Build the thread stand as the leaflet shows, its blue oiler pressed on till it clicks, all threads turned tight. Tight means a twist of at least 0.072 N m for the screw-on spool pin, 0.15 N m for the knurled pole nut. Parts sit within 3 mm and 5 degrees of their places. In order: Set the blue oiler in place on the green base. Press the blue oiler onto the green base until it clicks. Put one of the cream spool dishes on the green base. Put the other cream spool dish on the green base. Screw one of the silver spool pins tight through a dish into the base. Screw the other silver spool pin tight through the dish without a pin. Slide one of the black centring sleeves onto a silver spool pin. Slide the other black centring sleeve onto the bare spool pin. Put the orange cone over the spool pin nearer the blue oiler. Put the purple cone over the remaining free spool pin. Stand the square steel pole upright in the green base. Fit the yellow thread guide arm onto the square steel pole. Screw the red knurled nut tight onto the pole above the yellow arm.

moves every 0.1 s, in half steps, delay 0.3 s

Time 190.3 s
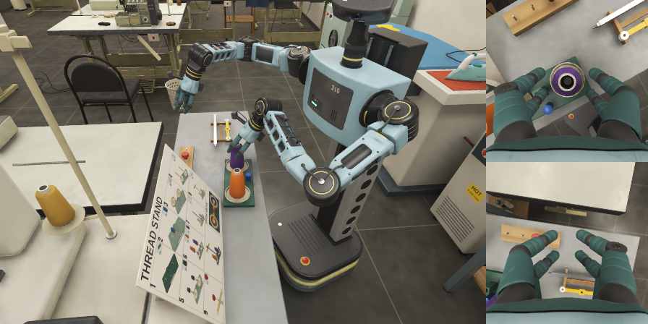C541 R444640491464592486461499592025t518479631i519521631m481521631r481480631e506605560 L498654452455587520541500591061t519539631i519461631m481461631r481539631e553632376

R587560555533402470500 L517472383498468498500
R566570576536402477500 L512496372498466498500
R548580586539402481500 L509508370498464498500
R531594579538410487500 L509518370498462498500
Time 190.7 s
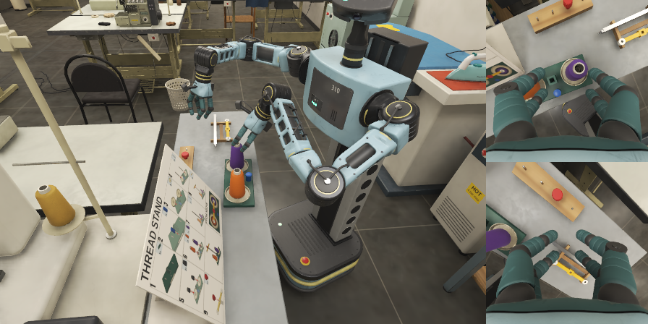C541 R461648492487598487422498562025t518479631i519521631m481521631r481480631e509606563 L501643440454587515530499595061t519539631i519461631m481461631r481539631e557628368

R519598561533422493500 L507522370499462496500e571500442
R509586538523448497500 L507528370499464496500e575496444
R506564517512472500500 L506530372498466498500
R503536505 L505534378498468498500
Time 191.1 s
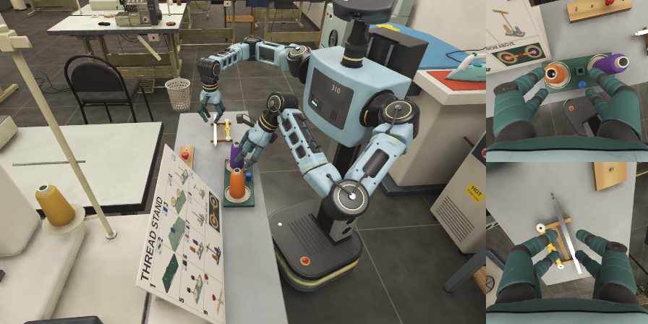C541 R469663506500600506400499509025t518479631i519521631m481521631r481480631e512607566 L502644418453588505509499600061t519539631i519461631m481461631r481539631e569629357

L506538388498470498500
L504538414500478498500
L504536444500484500500
L504524472
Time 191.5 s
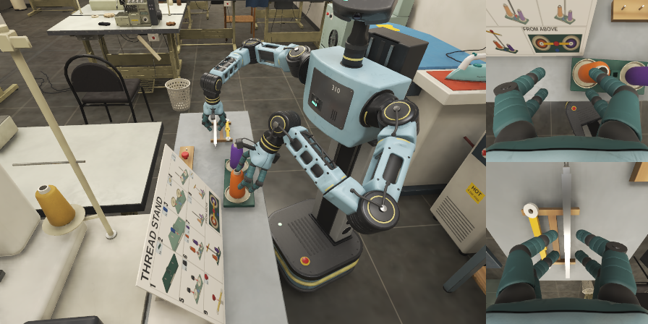C541 R469673509499599514400500492025t518479631i519521631m481521631r481480631e512609565 L503650396455589495489499599061t519539631i519461631m481461631r481539631e582629349

hold
L503502496
hold
hold
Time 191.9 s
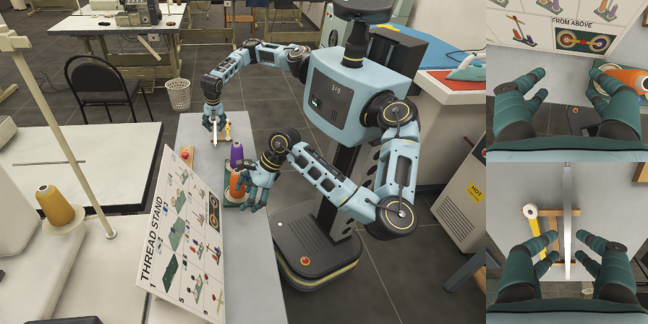C541 R469673509499599514400500492025t518479631i519521631m481521631r481480631e512609565 L503656386456589492480499598061t519539631i519461631m481461631r481539631e587629348

R500516498
R500534498502500500500
R500546500
R502544500
R502530500
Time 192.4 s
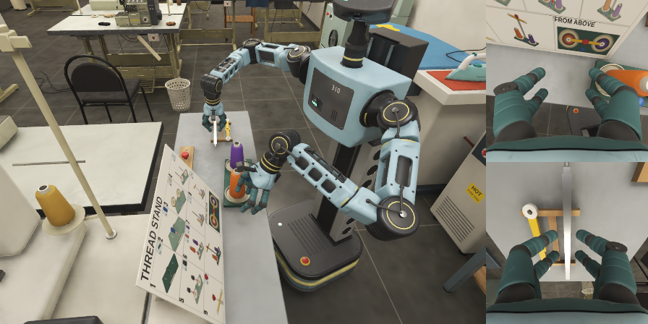C541 R469675509499599514400500492025t518479631i519521631m481521631r481480631e512610565 L503656386456589491479499598061t519539631i519461631m481461631r481539631e587629347

hold
hold
Rt500506500i500496500m500494500r500505500
hold
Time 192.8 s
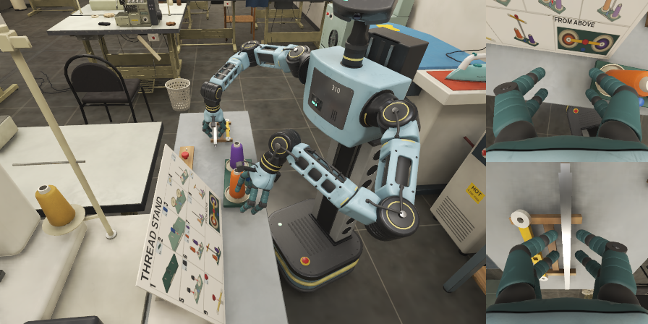C541 R469682509499599514400500492025t518479631i519521631m481521631r481480631e511612564 L503656386456589491479499598061t519539631i519461631m481461631r481539631e587629347

Rt500506500i500496500r500505500
Rt500506500i500496500m500494500r500505500
Rt500506500i500496500m500494500r500505500
Rt500506500i500496500r500505500
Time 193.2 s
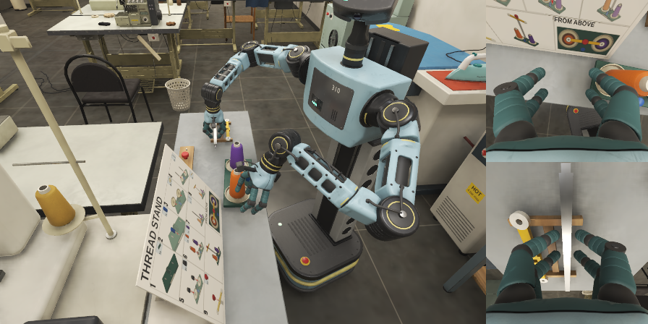C541 R469682509499599514400500492018t518484631i519518631m481516631r481483631e511612564 L503656386456589491479499598061t519539631i519461631m481461631r481539631e587629347

Rt500500499i500496500m500499499r500505500
Ri500495500m500499499r500501500
Rt501513494i500485494m500482492r500515493
R502500500t501524488i500471483m500468481r500529482
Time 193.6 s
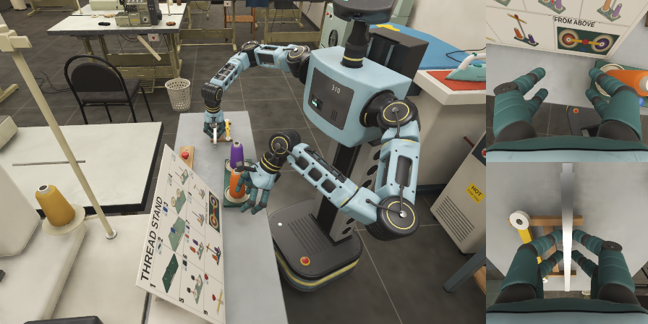C541 R469682509499599514400500492010t518488632i519514631m481514632r481488632e511612564 L503656386456589491479499598061t519539631i519461631m481461631r481539631e587629347

Rt500530482i500462472m500459470r500540470
Rr500538471
Rt500528483
Rr500537472
hold
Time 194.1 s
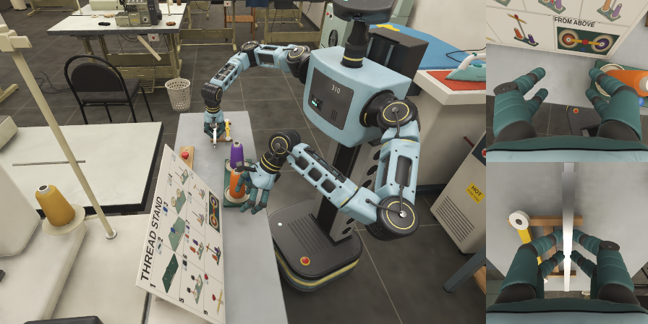C541 R469682509499599514400500492005t519491630i519512631m481511631r481490630e511612564 L503656386456589491479499598061t519539631i519461631m481461631r481539631e587629347

hold
R500478500498500500500
R499454496494500499500
R487424478480500499500
R476406454468502497500
R464400426456502498500
R461404405448502497500t500527484i500462471
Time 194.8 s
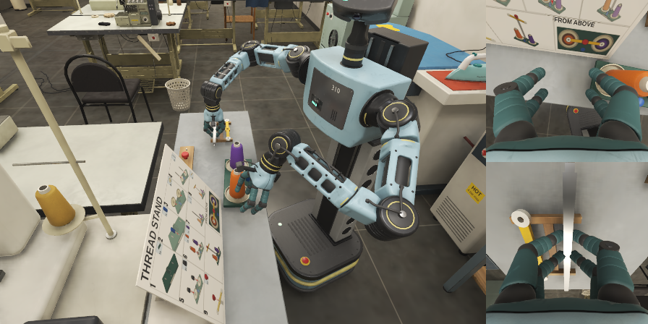C541 R468676508499600510400500492005t519491630i519512631m481511631r481490630e512610565 L503656386456589491479499598061t519539631i519461631m481461631r481539631e587629347

R463412390442502496500e475498476
R472418383438502495500e477500477
R485422377436502497500e481504479
R498422374434504497500e486508484
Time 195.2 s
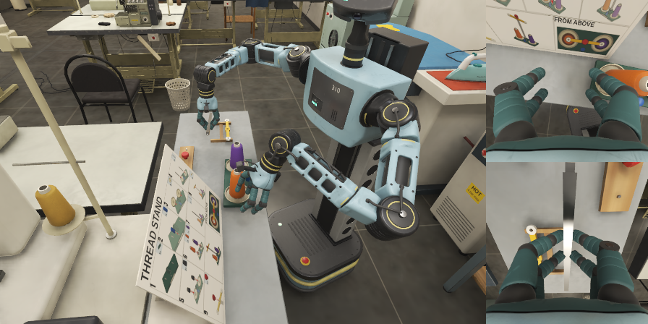C541 R462660493501598480400500493005t519491630i519512631m481511631r481490630e509608563 L503656386456589491479499598061t519539631i519461631m481461631r481539631e587629347

R514424377432504496500e493510491
R528424377432504496500e497508495
R545428381432504496500e502512500
R563430388432504498500
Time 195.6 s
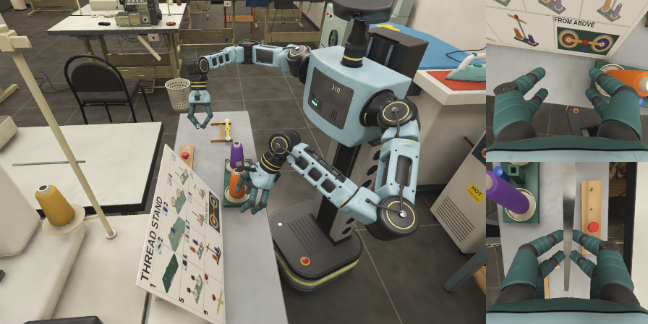C541 R460646470503583444400500494005t519491630i519512631m481511631r481490630e507609560 L503656386456589491479499598061t519539631i519461631m481461631r481539631e587629347

R581432399434502499500
R598436411436502497500
R612444425440502497500
R620454440446502498500
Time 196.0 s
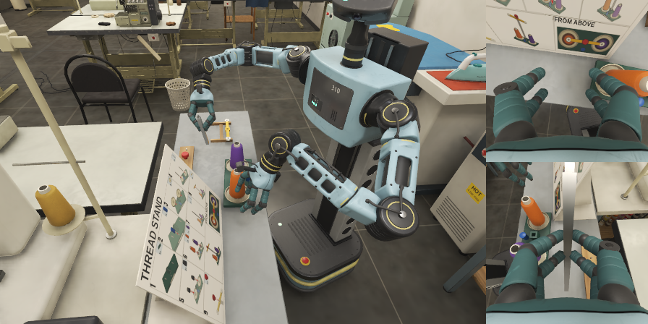C541 R467635451503558419400500496005t519491630i519512631m481511631r481490630e508611561 L503656386456589491479499598061t519539631i519461631m481461631r481539631e587629347

R611472461456502498500
R594490477466500497500
R560518490478500499500
R531540496
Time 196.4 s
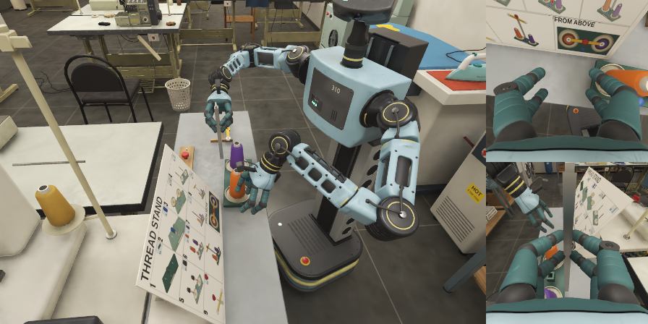C541 R488625437502524403400499498005t519491630i519512631m481511631r481490630e511613564 L503656386456589491479499598061t519539631i519461631m481461631r481539631e587629347

R510544499
R504536501
R504520501t499526485i501462470m501461471r501538471
hold
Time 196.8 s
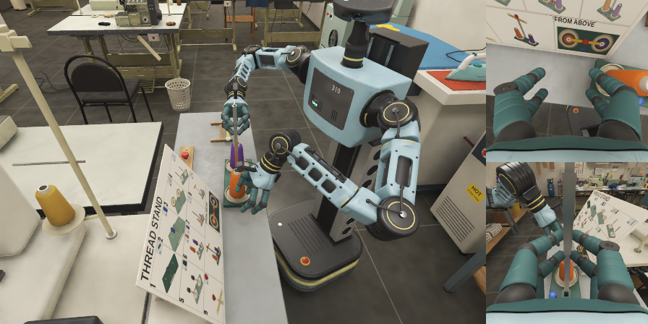C541 R495629436502514401400500498005t519491630i519512631m481511631r481490630e514618565 L503656386456589491479499598061t519539631i519461631m481461631r481539631e587630347

hold
hold
hold
hold
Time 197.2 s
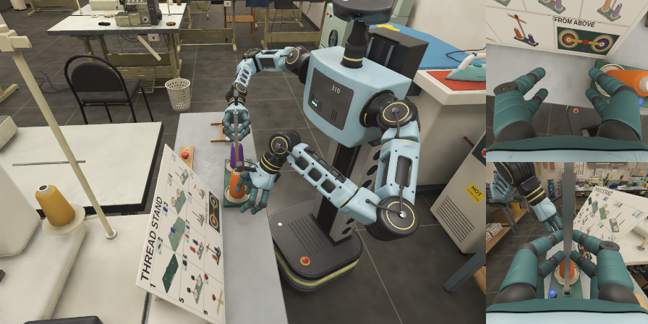C541 R496632436502514401400500498005t518491630i519512631m481511631r481490630e514619564 L503656386456589491479499598061t519539631i519461631m481461631r481539631e587630347

hold
R502498502
hold
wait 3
R502502502
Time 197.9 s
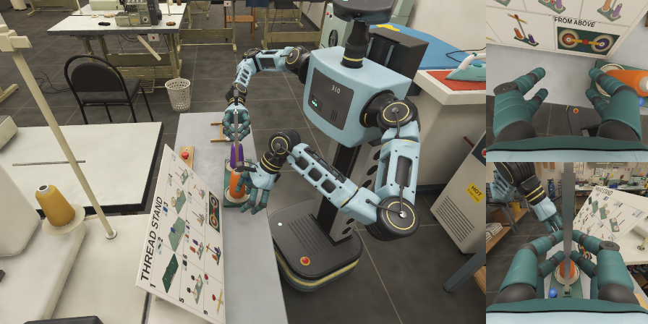C541 R495632436502515401400500498005t518491630i519512631m481511631r481490630e514619565 L503656386456589491479499598061t519539631i519461631m481461631r481539631e587630347

R504506503500500502500
R504510503
R504510501
R502512500
R502510500
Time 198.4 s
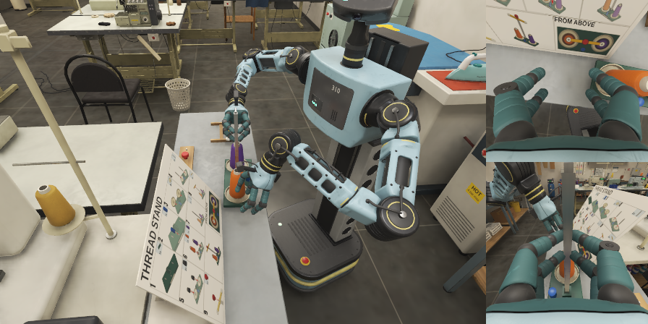C541 R496634437502514401400499498005t518491630i519512631m481511631r481490630e515620565 L503656386456589491479499598061t519539631i519461631m481461631r481539631e587630347

R502512500
R502512502
R502512502
R502512500i501462469
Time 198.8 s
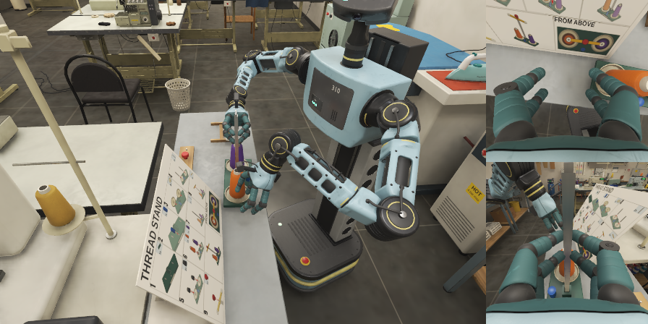C541 R496636436502514401400499498005t518491630i519512631m481511631r481490630e515622564 L503656386456589491479499598061t519539631i519461631m481461631r481539631e587630347

R502510500
R502510500
R504510501
R504512501
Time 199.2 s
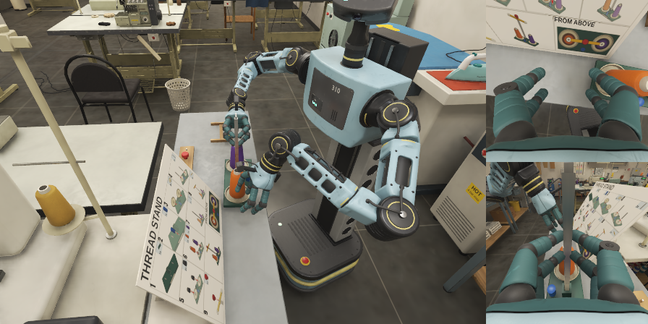C541 R496638436502514401400499498005t518491630i519512630m481511631r481490630e516623564 L503656386456589491479499598061t519539631i519461631m481461631r481539631e587630347

R502512500
R502512502
R502510502
R502510500
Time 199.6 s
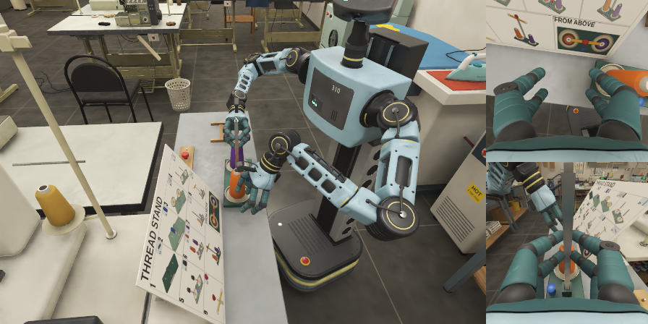C541 R496640436502514401400499498005t518491630i519512630m481511631r481490630e516625564 L503656386456589491479499598061t519539631i519461631m481461631r481539631e587630347

R502512500t500526486
R502512500
hold
hold
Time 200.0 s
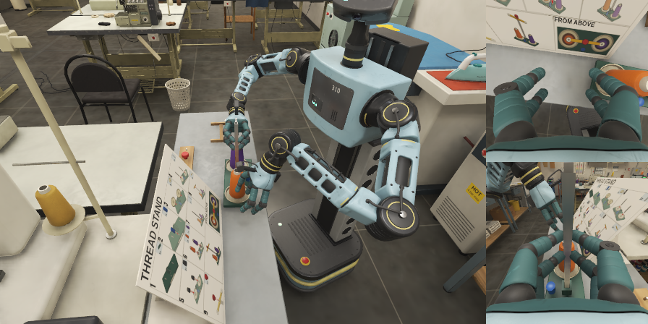C541 R496643436502514401400499498005t518490630i519512630m481511631r481490630e517626564 L503656386456589491479499598061t519539631i519461631m481461631r481539631e587630347

R502498500
R502498500
hold
hold
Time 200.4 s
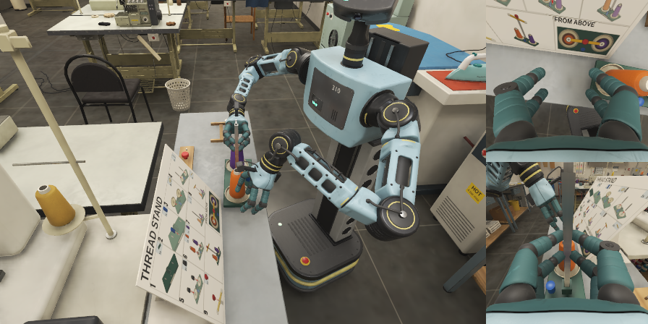C541 R496643436502514401400499498005t518490631i519512630m481511631r481490630e517627564 L503656386456589491479499598061t519539631i519461631m481461631r481539631e587629347

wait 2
Rt500522488i500465475m500465477r500534476
Rt500510496i500484492m500484493r500516492
Rt500499500i500501500m500501500r500499500
Rt500497500i500503500m500503500r500497500
Rt500495500i500504500m500504500r500495500
Rt500490500i500509500m500509500r500491500
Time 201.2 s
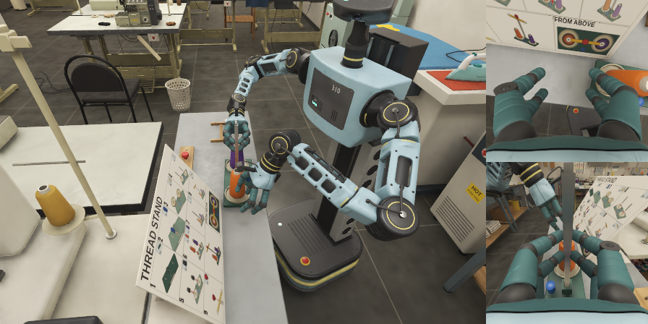C541 R496643436502514401400499498007t518490631i519513631m481512631r481489631e517627564 L503656386456589491479499598061t519539631i519461631m481461631r481539631e587630347

Rt500491500
Rt500494500i500504500m500505500
hold
hold
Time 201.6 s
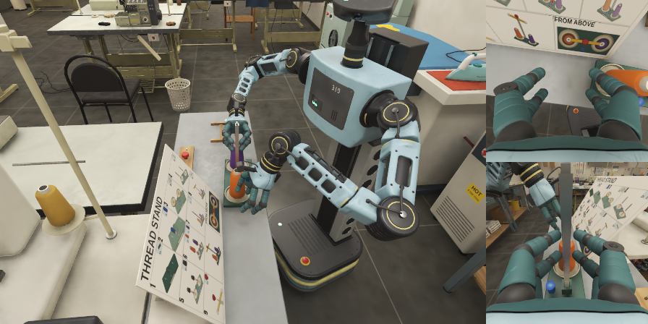C541 R496643436502514401400499498026t518480631i519521631m481521631r481480631e517627564 L503656386456589491479499598061t519539631i519461631m481461631r481539631e587630347

hold
hold
hold
hold
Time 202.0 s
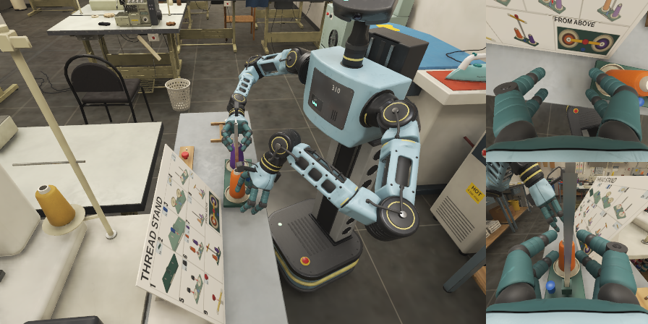C541 R496643436502514401400499498027t518479631i519521631m481521631r481479631e517627564 L503656386456589491479499598061t519539631i519461631m481461631r481539631e587630347

hold
hold
hold
hold
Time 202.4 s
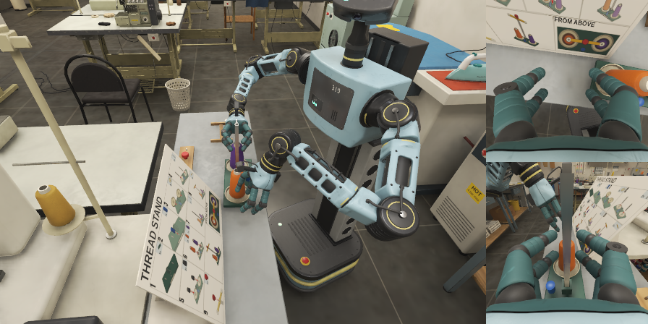C541 R496643436502514401400499498027t518479631i519521631m481521631r481479631e517627564 L503656386456589491479499598061t519539631i519461631m481461631r481539631e587630347

hold
hold
hold
hold
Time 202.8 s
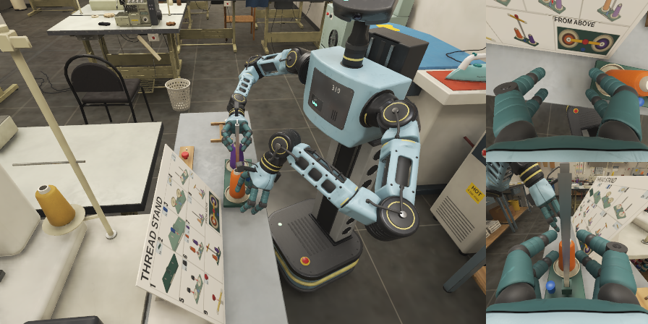C541 R496643436502514401400499498027t518479631i519521631m481521631r481479631e517627564 L503656386456589491479499598061t519539631i519461631m481461631r481539631e587630347

hold
hold
hold
hold
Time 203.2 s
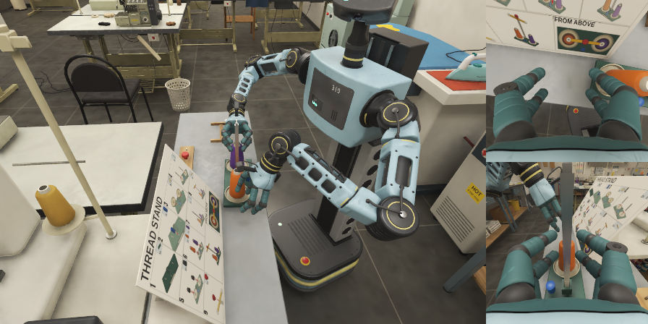C541 R496643436502514401400499498027t518479631i519521631m481521631r481479631e517627564 L503656386456589491479499598061t519539631i519461631m481461631r481539631e587630347

hold
hold
hold
hold
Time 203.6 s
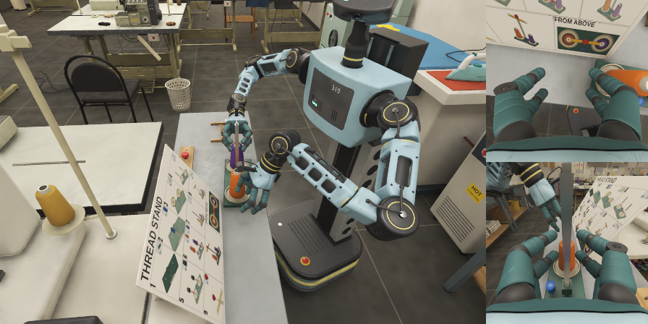C541 R496643436502514401400499498027t518479631i519521631m481521631r481479631e517627564 L503656386456589491479499598061t519539631i519461631m481461631r481539631e587630347

hold
hold
R502492516t500499500i500501500m500501500r500499500
R501486535
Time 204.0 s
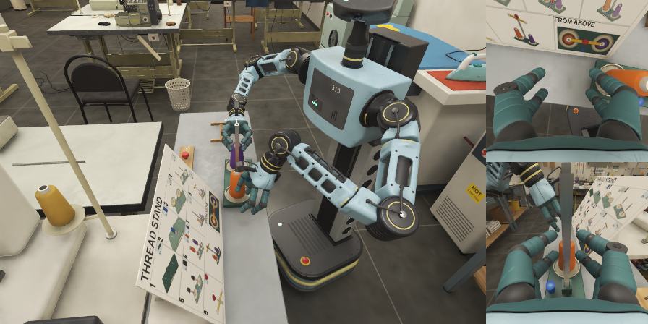C541 R496643436502514401400499498027t518479631i519521631m481521631r481479631e517627564 L503656386456589491479499598061t519539631i519461631m481461631r481539631e587630347

R498476558504500501500
R490470571512500502500
R467468572530496502500
R439468570550494501500
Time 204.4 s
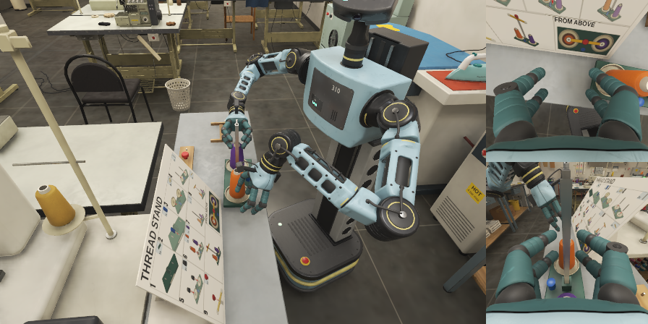C541 R495641442502515401400499498028t518478631i519522631m481522631r481478631e520623568 L503656385456589491479499598061t519539631i519461631m481461631r481539631e587630347

R411476574570494502500
R393486584588498505500e462522470
R393500598598502506500
R405510610604504507500
